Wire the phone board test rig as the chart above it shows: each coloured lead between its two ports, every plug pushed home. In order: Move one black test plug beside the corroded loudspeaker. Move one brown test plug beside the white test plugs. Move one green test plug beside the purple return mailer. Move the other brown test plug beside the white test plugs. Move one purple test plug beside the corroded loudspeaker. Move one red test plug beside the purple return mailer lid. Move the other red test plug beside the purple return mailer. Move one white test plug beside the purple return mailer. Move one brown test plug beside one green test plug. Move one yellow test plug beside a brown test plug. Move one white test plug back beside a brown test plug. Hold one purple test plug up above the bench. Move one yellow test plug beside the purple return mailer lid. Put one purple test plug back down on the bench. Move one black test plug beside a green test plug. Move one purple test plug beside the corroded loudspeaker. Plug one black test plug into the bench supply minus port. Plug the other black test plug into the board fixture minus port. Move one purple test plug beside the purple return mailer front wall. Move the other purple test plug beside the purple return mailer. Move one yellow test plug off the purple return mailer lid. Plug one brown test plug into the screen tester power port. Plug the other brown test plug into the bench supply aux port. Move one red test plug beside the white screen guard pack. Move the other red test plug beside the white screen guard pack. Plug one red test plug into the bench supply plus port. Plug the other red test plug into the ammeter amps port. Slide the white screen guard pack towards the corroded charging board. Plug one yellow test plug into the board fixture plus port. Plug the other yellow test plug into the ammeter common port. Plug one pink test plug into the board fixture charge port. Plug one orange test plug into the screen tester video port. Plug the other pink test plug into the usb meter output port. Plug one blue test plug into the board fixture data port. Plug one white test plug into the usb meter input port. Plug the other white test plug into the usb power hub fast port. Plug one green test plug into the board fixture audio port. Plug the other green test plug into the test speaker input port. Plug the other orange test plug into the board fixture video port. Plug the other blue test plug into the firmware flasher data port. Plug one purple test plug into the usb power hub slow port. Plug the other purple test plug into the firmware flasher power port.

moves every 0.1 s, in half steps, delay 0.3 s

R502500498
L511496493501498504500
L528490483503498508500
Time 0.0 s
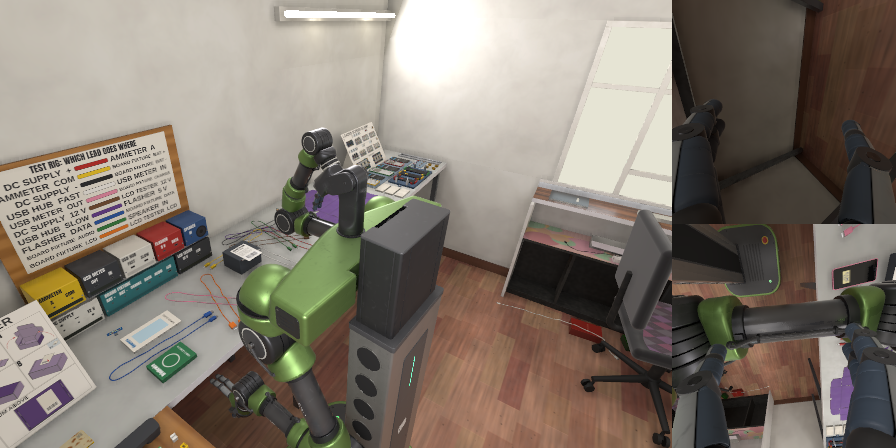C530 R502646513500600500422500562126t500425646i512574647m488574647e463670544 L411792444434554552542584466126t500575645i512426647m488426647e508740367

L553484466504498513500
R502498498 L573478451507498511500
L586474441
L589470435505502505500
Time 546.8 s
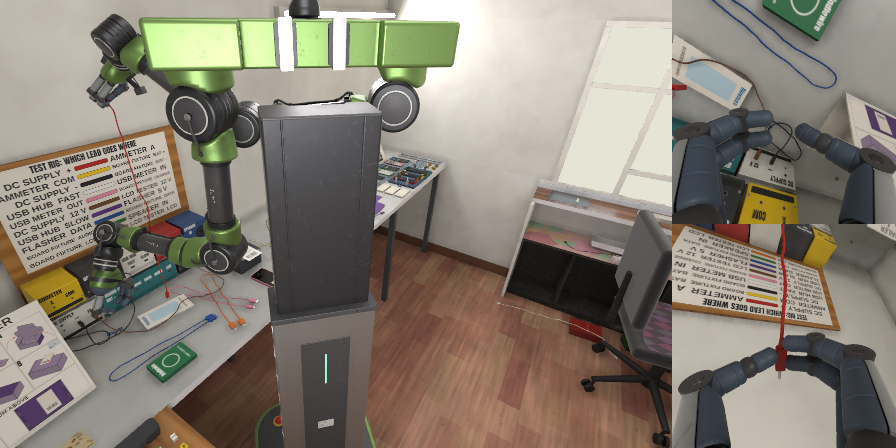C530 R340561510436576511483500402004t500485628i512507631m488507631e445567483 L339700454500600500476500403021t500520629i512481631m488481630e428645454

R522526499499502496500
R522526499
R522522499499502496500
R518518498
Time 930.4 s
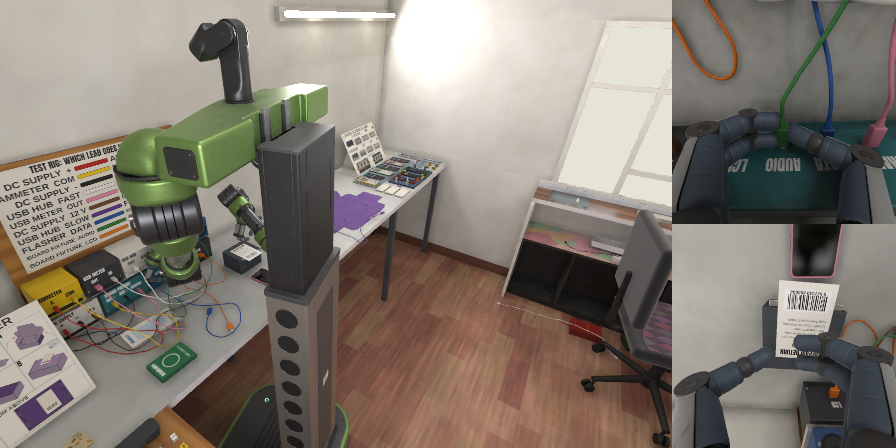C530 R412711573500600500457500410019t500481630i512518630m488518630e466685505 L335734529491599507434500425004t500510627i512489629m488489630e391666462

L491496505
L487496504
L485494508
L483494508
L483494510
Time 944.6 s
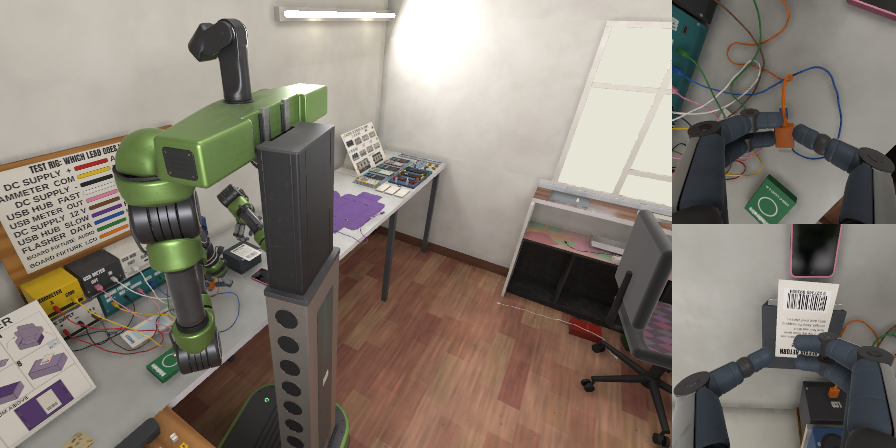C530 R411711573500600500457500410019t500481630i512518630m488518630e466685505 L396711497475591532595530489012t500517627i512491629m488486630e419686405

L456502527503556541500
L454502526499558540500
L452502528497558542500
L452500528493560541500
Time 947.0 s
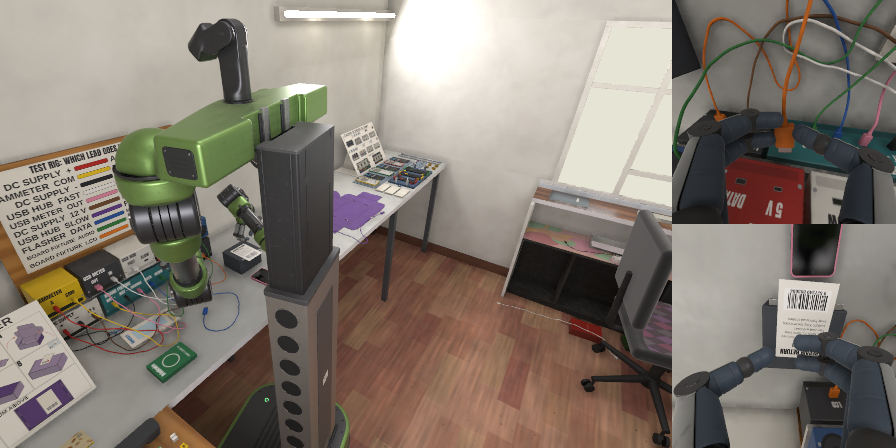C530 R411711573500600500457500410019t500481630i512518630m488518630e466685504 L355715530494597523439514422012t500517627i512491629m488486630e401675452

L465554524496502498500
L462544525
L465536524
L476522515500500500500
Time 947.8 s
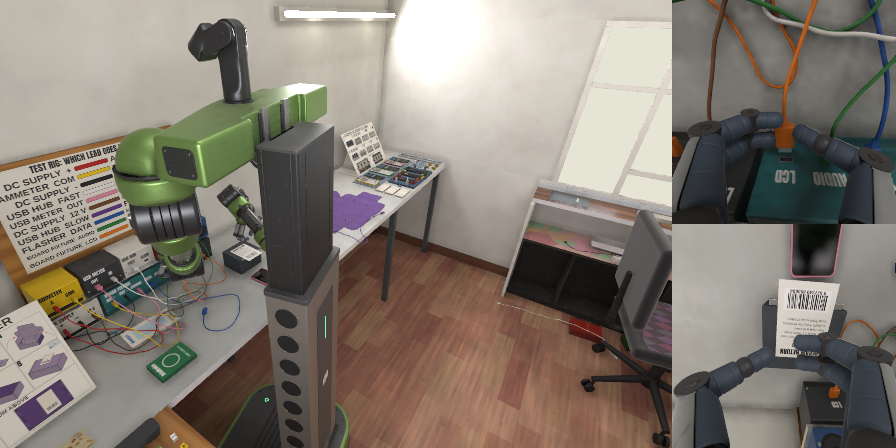C530 R411711573500600500457500410019t500481630i512518630m488518630e466685504 L346734536500600510435507424012t500517627i512491629m488486630e393663466

hold
hold
L498498500
L494496501
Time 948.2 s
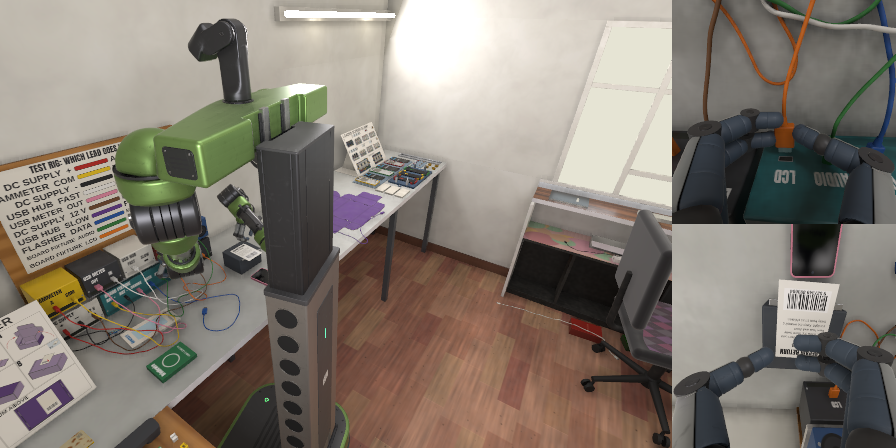C530 R411711573500600500457500410019t500481630i512518630m488518630e466685504 L345734536500600510435507424012t500517627i512491629m488486630e392663466

L492496503500500502500
L492496503
L494498503
L494498501
L492498503
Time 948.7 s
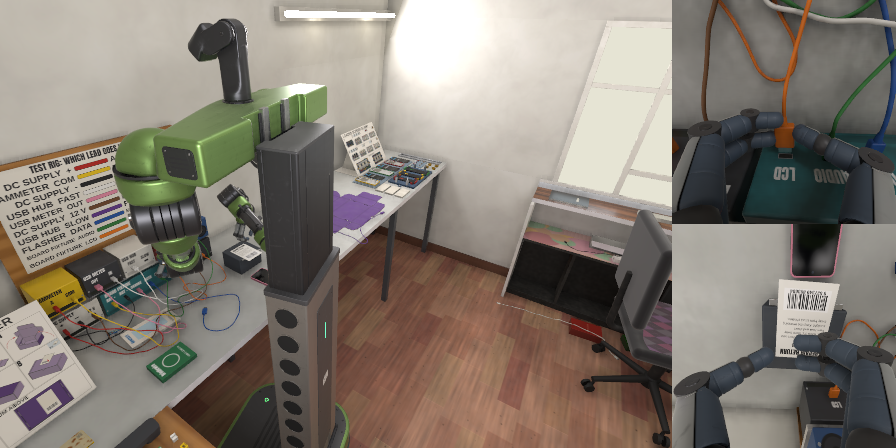C530 R411711573500600500457500410019t500481630i512518630m488518630e466685504 L344734537499600510435507424012t500517627i512491629m488486630e392662467

L492498503
L494498503
hold
hold
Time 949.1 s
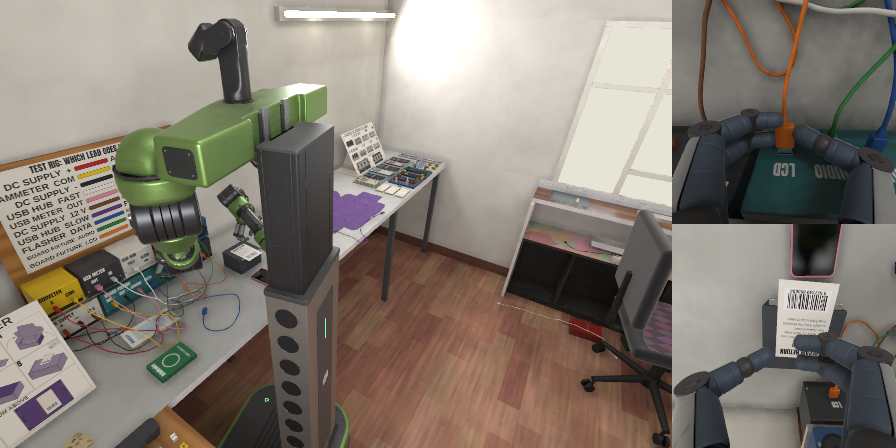C530 R411711573500600500457500410019t500481630i512518630m488518630e466685504 L343734538499600509435506424011t500517627i512491629m488486630e391661468

hold
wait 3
L498492500
L500490500
L500490498
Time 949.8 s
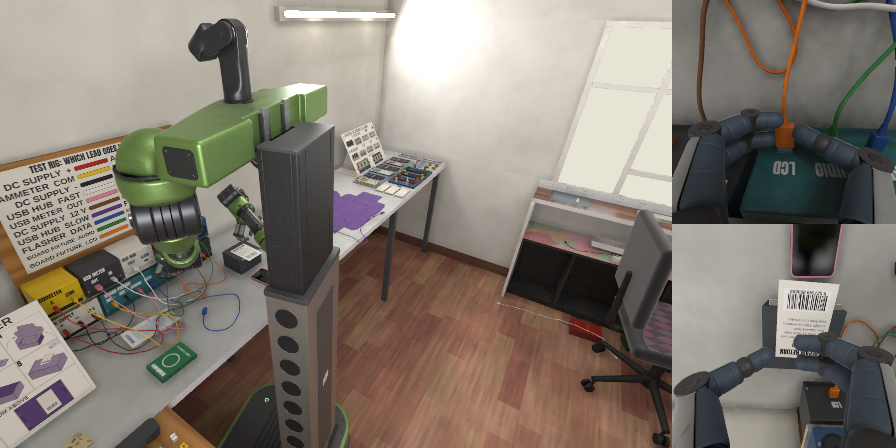C530 R411711573500600500457500410019t500481630i512518630m488518630e466685504 L343734538499600509435506424011t500517627i512491629m488486630e390660469

hold
L498494500
hold
hold
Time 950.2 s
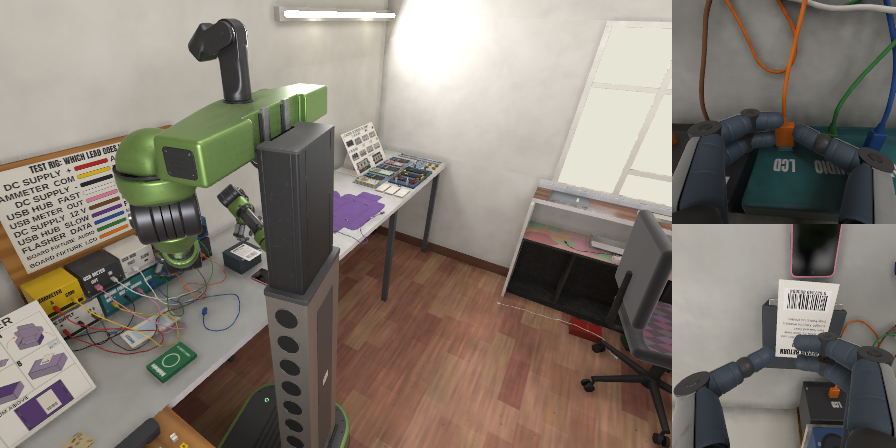C530 R411711573500600500457500410019t500481630i512518630m488518630e466685504 L343733538499600509435506424012t500517627i512491629m488486631e390660469

hold
hold
hold
hold
L498496500504500497500t500492496i500506498m500509496
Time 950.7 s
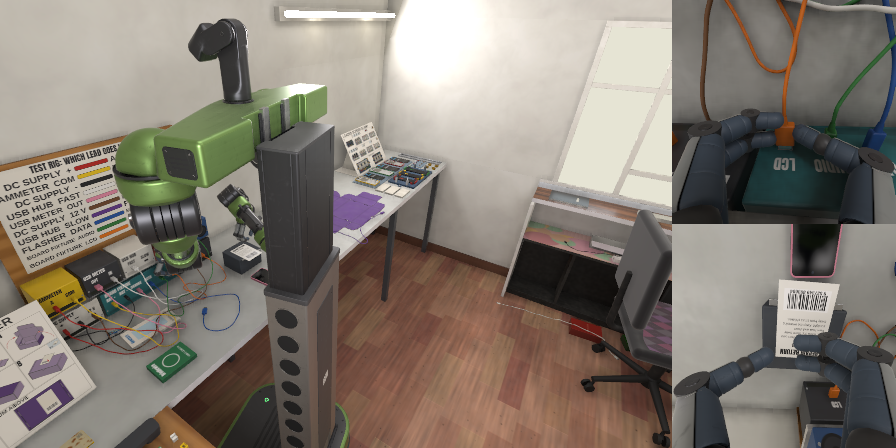C530 R411711573500600500457500410019t500481630i512518630m488518630e466685504 L343733538499600509435506424012t500517628i512491629m488486631e390660469

L498494500509502493500t500491495
L496494499513500490500i500507497m500510495
L494494501513500490500
L494494503511500491500
L492494503506500497500
L492494503497500506500
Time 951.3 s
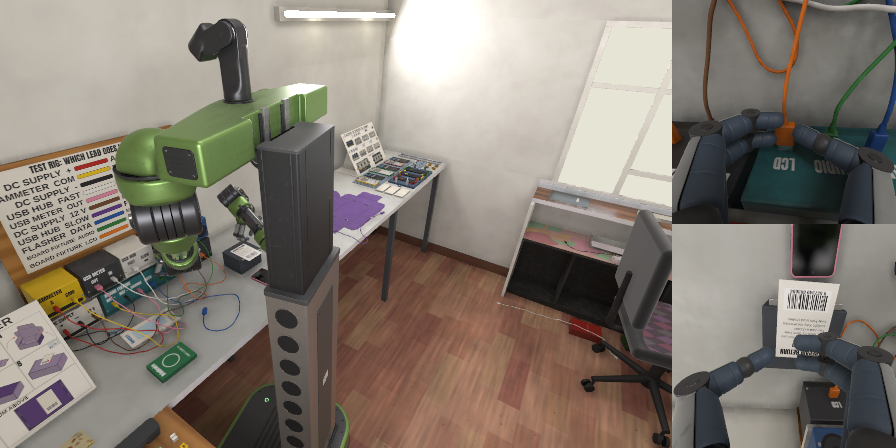C530 R411711573500600500457500410019t500481630i512518630m488518630e466685504 L343733538502599513435511425011t500517627i512492629m488486631e390661467

L491496505489500511500
L489494507491500509500
L485494508498500504500
L481492510
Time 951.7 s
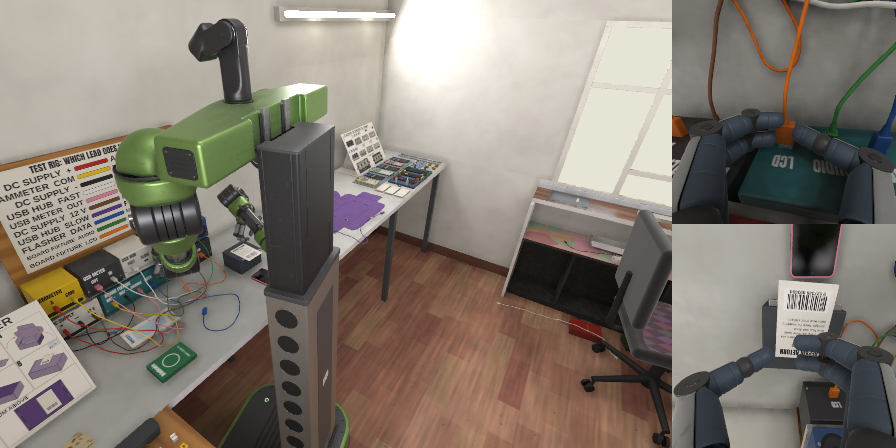C530 R412711573500600500457500410019t500481630i512518630m488518630e466685504 L342732538505599516435516425010t500516627i512492629m488486631e389662466

L478492511
hold
L483492510
hold
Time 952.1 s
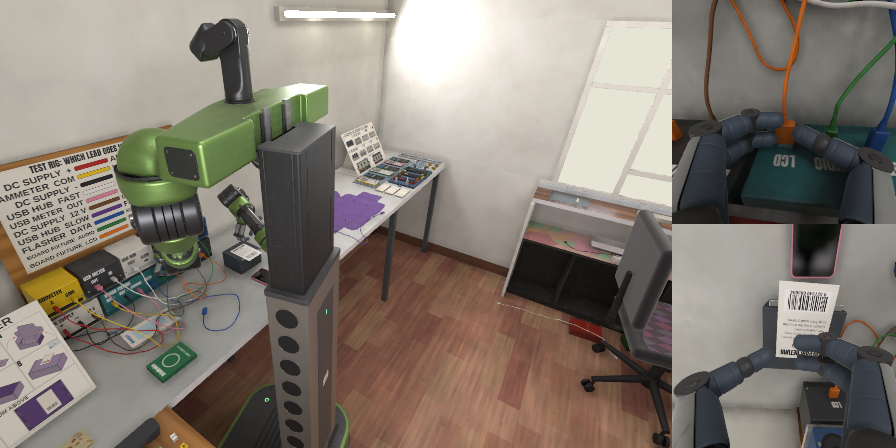C530 R412711573500600500457500410019t500481630i512518630m488518630e466685505 L342732538502599512435511425011t500516627i512491629m488486631e389660469

hold
L494496503
L498498500
hold
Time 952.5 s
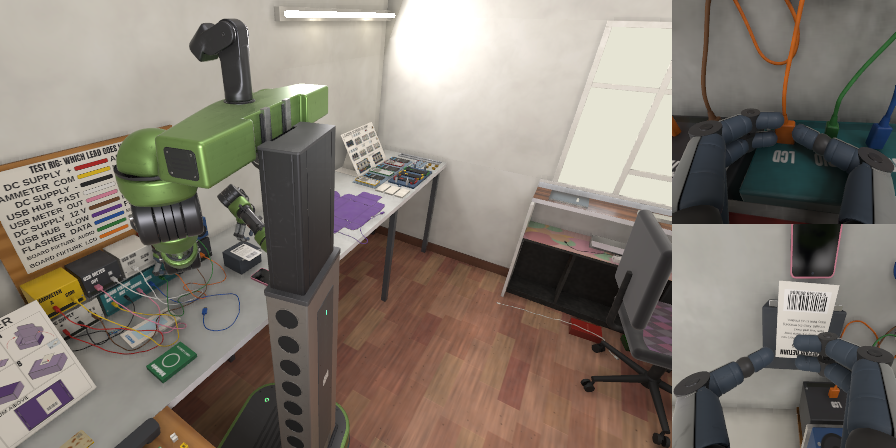C530 R412711573500600500457500410019t500481630i512518630m488518630e466685505 L341732539501599514435511425011t500516627i512491629m488487631e389660469

hold
L498498500
hold
hold
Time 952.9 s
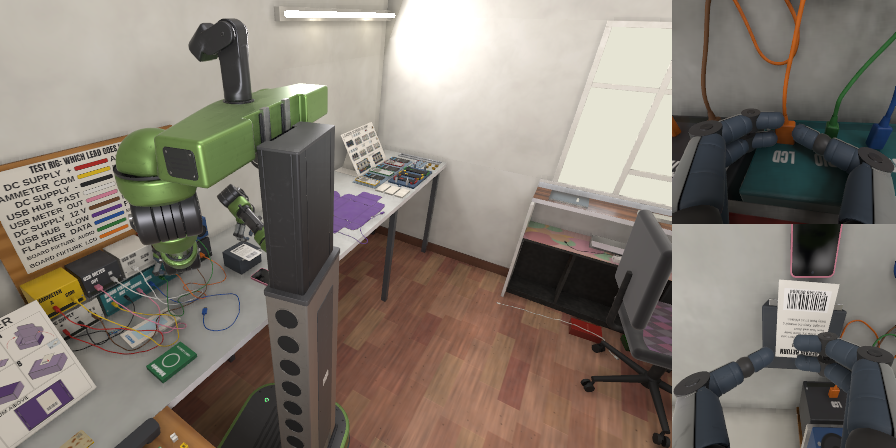C530 R411711573500600500457500410019t500481630i512518630m488518630e465685505 L341732539501599514435511425010t500516627i512492629m488487631e389660468

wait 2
Lt500492497i500505498m500508496
L498498500500500498500t500498499i500498500m500501498
Lt500504501i500489501m500494499
Lt500506502i500487501m500492500
L500498498502500498500t500507502i500486501m500492500
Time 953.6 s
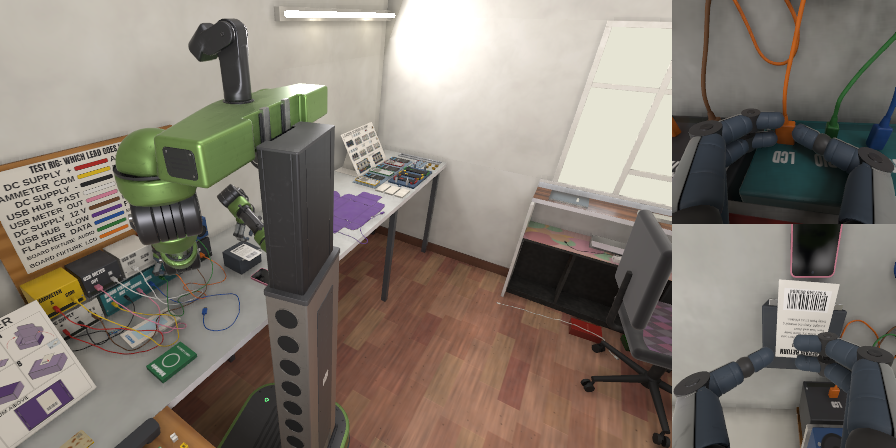C530 R411711573500600500457500410019t500481630i512518630m488518630e466685505 L341732539501599514435511425011t500517627i512492629m488487631e389660468

L502496496502500498500i500490501m500495501
L509490489502500498500t500502500i500497500m500498500
L520480482
L534464474500504498500i500502500
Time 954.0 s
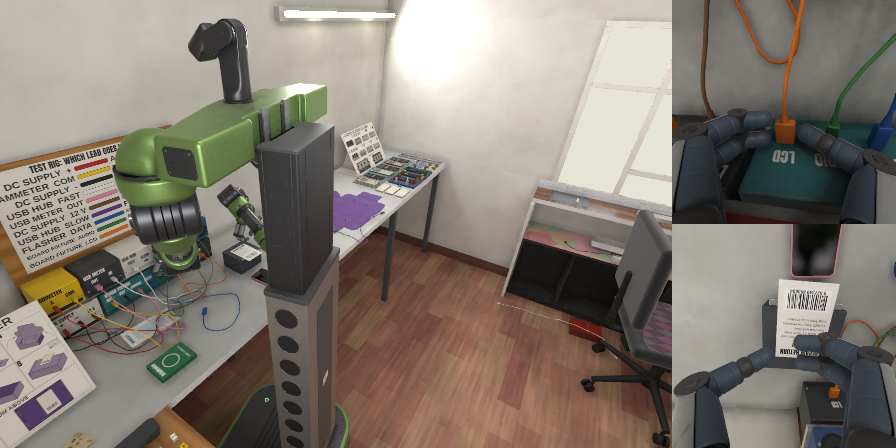C530 R411711573500600500457500410019t500481630i512518630m488518630e466685505 L341733539501599515435512425027t500523629i512479630m488479630e389661468

L545444467498506500500
L543418461500508500500
L538394456503510504500
L521372450511514509500
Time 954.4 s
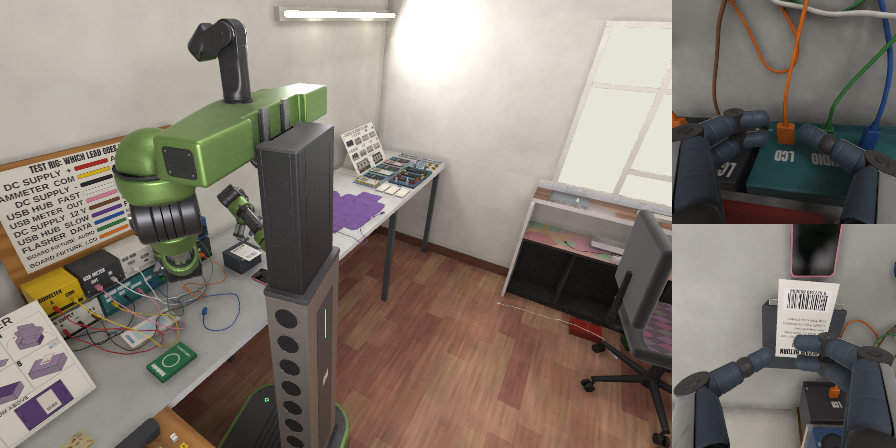C530 R411711573500600500457500410019t500481630i512518630m488518630e466685504 L344729537501599515434513426029t500524629i512477630m488478630e391664464

L508362439516516514500
L495376413516516518500
L491402382510516519500
L491438350502512518500
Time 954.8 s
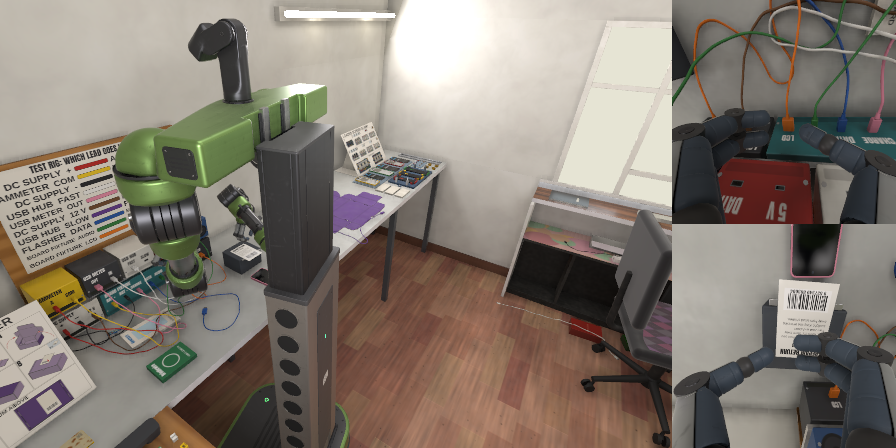C530 R411711573500600500457500410019t500481630i512518630m488518630e466685504 L349712530499598519430513430029t500524629i512478630m488478630e397671456

L494466328494508513500
L497486318489502511500
L497496318487496506500
L496510330485490504500
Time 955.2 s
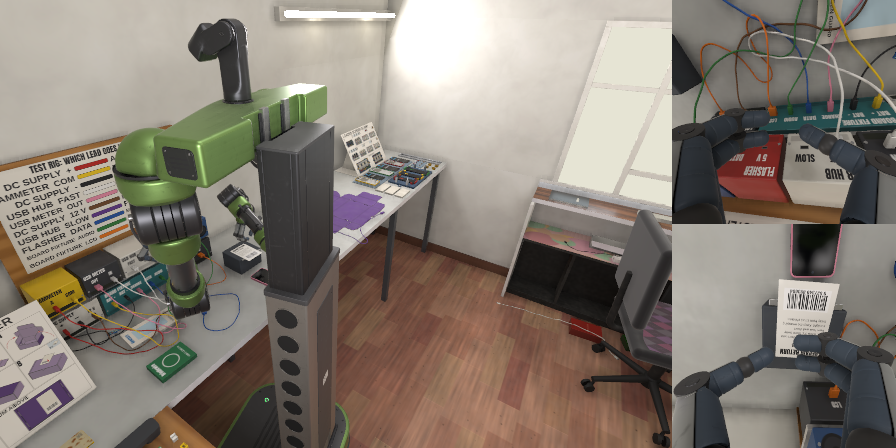C530 R411711573500600500457500410019t500481630i512518630m488518630e466685504 L348697512491597525423509437029t500524629i512478630m488478630e401679443

L496528344482484498500
L503562365479482491500
L511594384476480483500
L516616409477480479500
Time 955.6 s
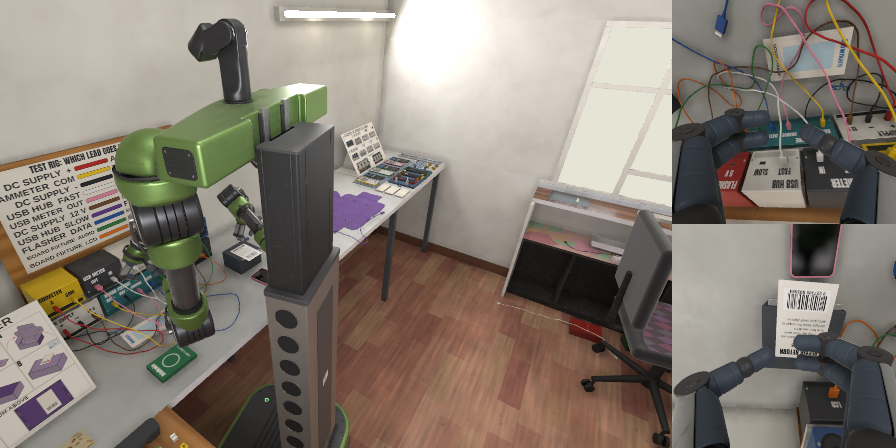C530 R411711573500600500457500410019t500481630i512518630m488518630e466685505 L347697484488598518424503435029t500524629i512478630m488478630e408684425

L517622434478482479500
L514608457486488486500
L508586473
L504552486496498498500
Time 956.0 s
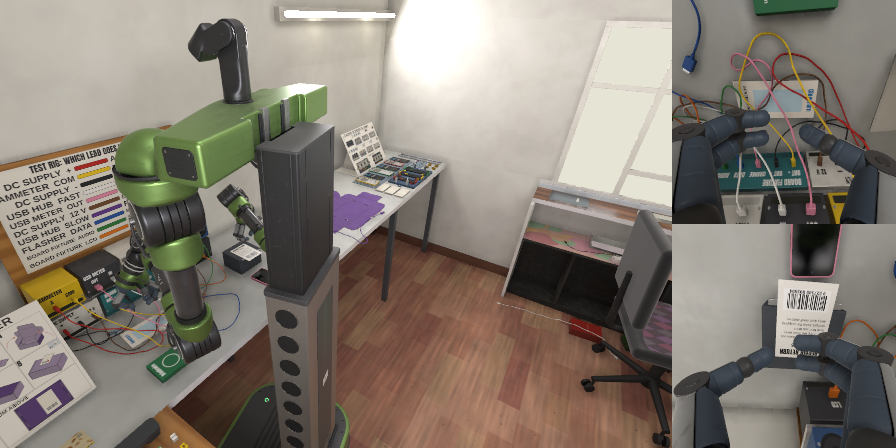C530 R411711573500600500457500410019t500481630i512518630m488518630e466685505 L348711465495600505432501427029t500524629i512478630m488478630e414686414

hold
hold
hold
hold
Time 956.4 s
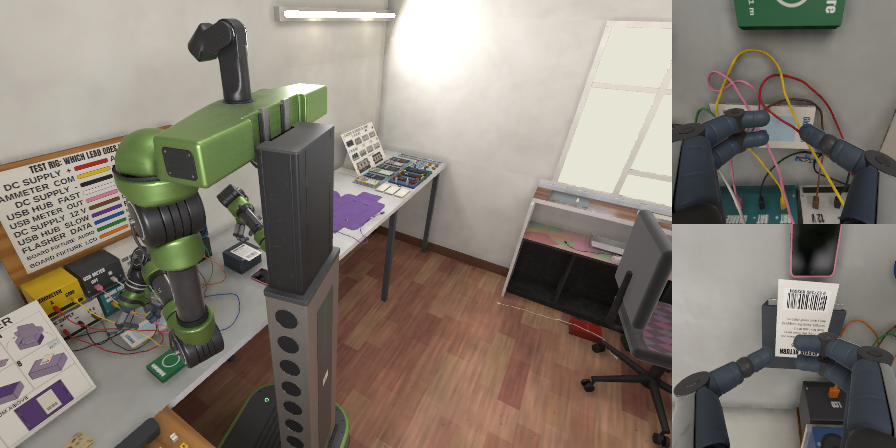C530 R411711573500600500457500410019t500481630i512518630m488518630e466685505 L350725461500600500434500424029t500524629i512478630m488478630e417686411

hold
B494500496
B482500489
B469500480
B457501473
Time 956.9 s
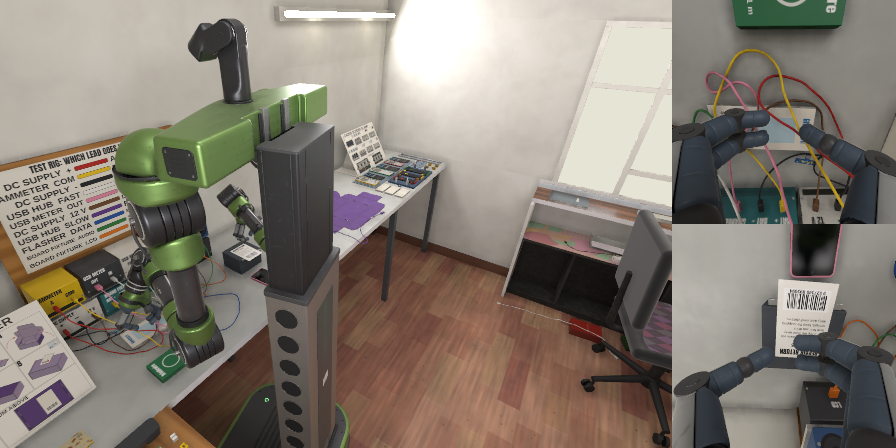C530 R411711573500600500457500410019t500481630i512518630m488518630e466685505 L350725461500600500434500424029t500524629i512478630m488478630e417686411

B448502467
B440502463
L500500498 B436502460
B434502459
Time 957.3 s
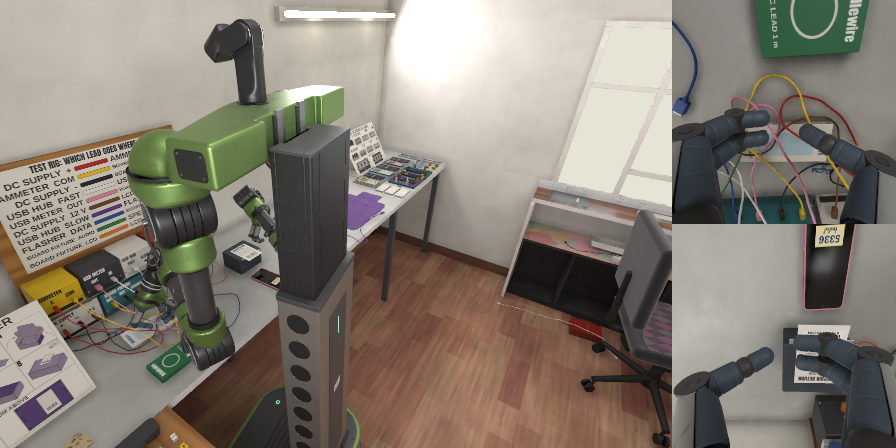C530 R432711570500600500451500413019t500481630i512518630m488518630e479685499 L363725463500600500430500429029t500524629i512478630m488478630e426686408

B435502459
B438502461
B444502464
B453502470
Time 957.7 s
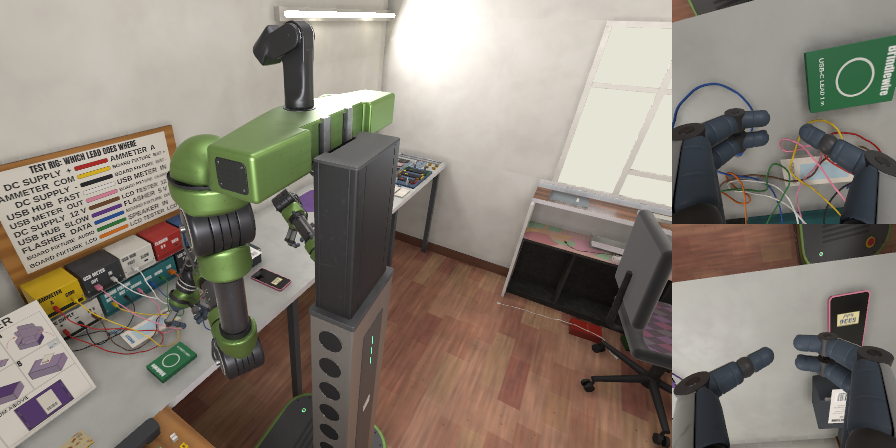C530 R471711562500600500441500419019t500481630i512518630m488518630e508685487 L390725463500600500422500437029t500524629i512478630m488478630e445686402

B464501476
B476500484
B488500492
B498499494
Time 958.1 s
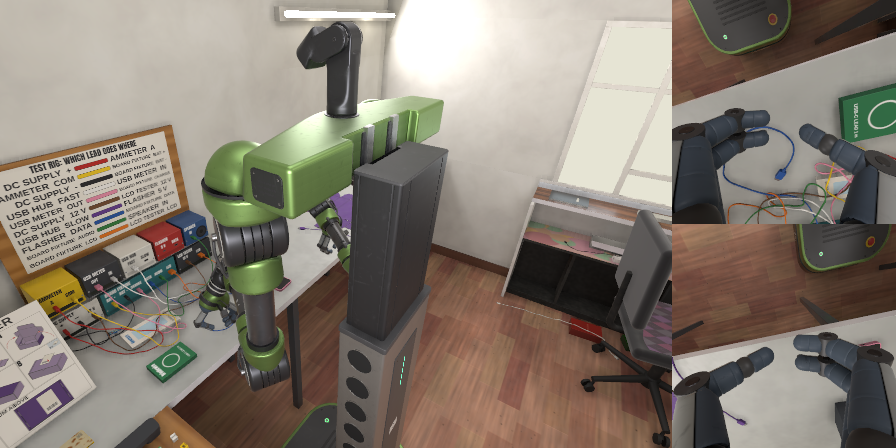C530 R503711551499600500434499425019t500481630i512518630m488518630e533685472 L412725460500600500416500445029t500524629i512478630m488478630e461686395

B502498486
B502496473
B502494460
B503492449
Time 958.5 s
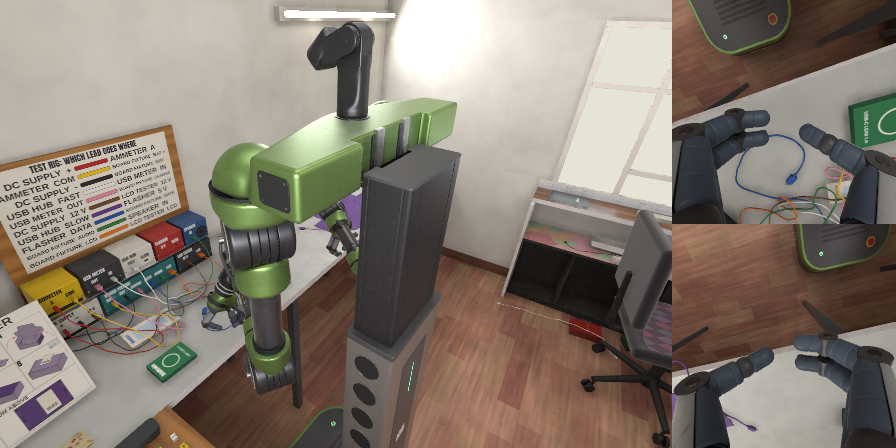C530 R509711548500600500432500427019t500481630i512518630m488518630e540685467 L417725460500600500415500448029t500524629i512478630m488478630e465686393

B503490440
B504489432
B504488426
B504488422
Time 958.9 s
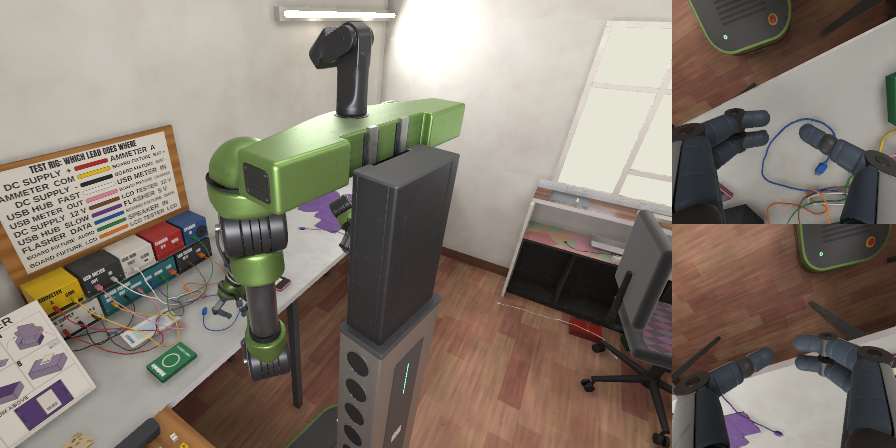C530 R526711551500600500423500436019t500481630i512518630m488518630e545685467 L423725476500600500409500459029t500524629i512478630m488478630e463686400

B504488421
B505488421
B504488424
B504489429
